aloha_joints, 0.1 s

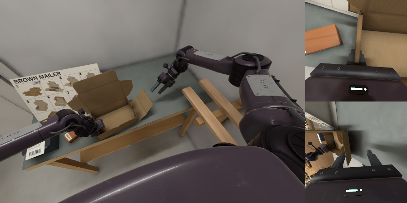R joints 78 44 -98 60 -61 44 103, 566 -214 112, -6 70 -71, 12 -70 -70, 69. L joints 69 47 -101 104 -54 -42 146, 490 189 20, 41 7 -91, 16 -99 -1, 9. Torso joints 750. Base. Head -20 54. Camera 123 -26 671, 55 -20 -81, -34 -94 0
[1.204, 0.813, -1.758, 1.812, -0.936, -0.727, 2.554, 0.08, 1.368, 0.766, -1.704, 1.040, -1.061, 0.772, 1.796, 0.63, 0.750, 0.000, 0.000, 0.000, -0.351, 0.948]

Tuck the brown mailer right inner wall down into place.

[1.196, 0.812, -1.770, 1.811, -0.912, -0.748, 2.543, 0.07, 1.276, 0.692, -1.705, 0.926, -0.998, 0.826, 1.762, 0.63, 0.750, 0.000, 0.000, 0.000, -0.351, 0.948]
